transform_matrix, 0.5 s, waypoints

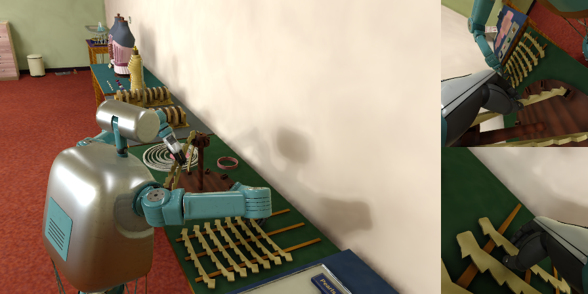R 590 -272 19, 0 0 -100, 94 -35 0, 32, tips 15 24 124, 21 70 125, 4 70 125. L 481 103 211, 37 -3 -93, 12 99 1, 2, tips 16 -38 125, 21 -56 126, 4 -55 126. Base. Camera -361 -962 950, 65 62 -44, 71 -71 4
right matrix: 0.347 0.938 -0.004 0.590 0.938 -0.347 0.001 -0.272 -0.001 -0.004 -1.000 0.019; gripper: 0.032; thumb: 0.015 0.024 0.124; index: 0.021 0.070 0.125; middle: 0.004 0.070 0.125
left matrix: -0.923 0.116 0.366 0.481 0.113 0.993 -0.031 0.103 -0.367 0.013 -0.930 0.211; gripper: 0.002; thumb: 0.016 -0.038 0.125; index: 0.021 -0.056 0.126; middle: 0.004 -0.055 0.126
base: 0.000 0.000 0.000

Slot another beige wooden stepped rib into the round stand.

right matrix: 0.347 0.938 -0.002 0.590 0.938 -0.347 0.001 -0.272 0.000 -0.003 -1.000 0.016; gripper: 0.019; thumb: 0.015 0.030 0.124; index: 0.021 0.065 0.125; middle: 0.004 0.062 0.125
left matrix: -0.923 0.131 0.361 0.482 0.132 0.991 -0.021 0.103 -0.360 0.028 -0.932 0.198; gripper: 0.000; thumb: 0.015 -0.043 0.124; index: 0.021 -0.054 0.125; middle: 0.004 -0.052 0.125
